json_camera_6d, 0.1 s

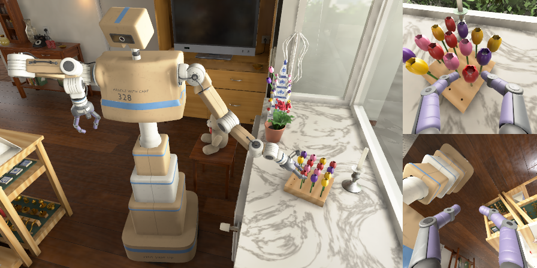R -522 -26 1257, -2 73 68, -81 38 -44, 36, tips 0 -27 146, 0 26 147. L 519 201 1385, 79 50 37, 4 56 -83, 42, tips 0 30 146, 0 -29 147. Base. Camera 1110, -2 -83 -56
{"right": {"position": [-0.522, -0.026, 1.257], "rotation": [0.583, 0.563, -0.585, -0.812, 0.384, -0.440], "gripper": 0.036, "thumb": [0.000, -0.027, 0.146], "index": [0.000, 0.026, 0.147]}, "left": {"position": [0.519, 0.201, 1.385], "rotation": [0.617, -0.665, -0.421, 0.036, 0.558, -0.829], "gripper": 0.042, "thumb": [0.000, 0.030, 0.146], "index": [0.000, -0.029, 0.147]}, "base": [0.000, 0.000, 0.000]}

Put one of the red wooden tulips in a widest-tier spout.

{"right": {"position": [-0.522, -0.027, 1.257], "rotation": [0.583, 0.563, -0.585, -0.812, 0.384, -0.440], "gripper": 0.036, "thumb": [0.000, -0.027, 0.146], "index": [0.000, 0.026, 0.147]}, "left": {"position": [0.521, 0.206, 1.389], "rotation": [0.617, -0.665, -0.421, 0.035, 0.557, -0.830], "gripper": 0.042, "thumb": [0.000, 0.030, 0.146], "index": [0.000, -0.029, 0.146]}, "base": [0.000, 0.000, 0.000]}
